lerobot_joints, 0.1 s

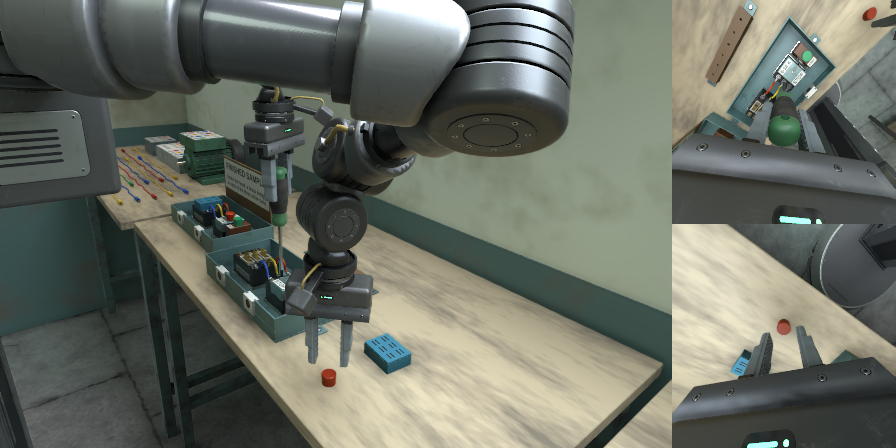R joints 86 44 -122 130 -64 -23 122, 349 -292 870, 0 0 -100, -76 65 0, 34. L joints 107 -9 -102 107 -71 11 146, 388 -52 1039, 2 0 -100, -86 -51 -1, 34. Torso joints 805. Camera 73 -736 1272, 50 78 -36, 85 -53 2
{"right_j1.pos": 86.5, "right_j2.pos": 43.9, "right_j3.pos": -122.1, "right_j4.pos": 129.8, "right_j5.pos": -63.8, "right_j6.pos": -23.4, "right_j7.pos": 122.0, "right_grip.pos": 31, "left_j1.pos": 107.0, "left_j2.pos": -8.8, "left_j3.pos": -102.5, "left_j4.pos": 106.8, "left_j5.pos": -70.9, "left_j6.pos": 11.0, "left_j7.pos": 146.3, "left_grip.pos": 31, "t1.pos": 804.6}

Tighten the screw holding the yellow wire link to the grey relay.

{"right_j1.pos": 86.8, "right_j2.pos": 44.0, "right_j3.pos": -122.0, "right_j4.pos": 129.8, "right_j5.pos": -63.9, "right_j6.pos": -23.0, "right_j7.pos": 121.9, "right_grip.pos": 31, "left_j1.pos": 108.8, "left_j2.pos": -8.9, "left_j3.pos": -105.5, "left_j4.pos": 107.4, "left_j5.pos": -66.6, "left_j6.pos": 11.5, "left_j7.pos": 116.0, "left_grip.pos": 0, "t1.pos": 802.4}
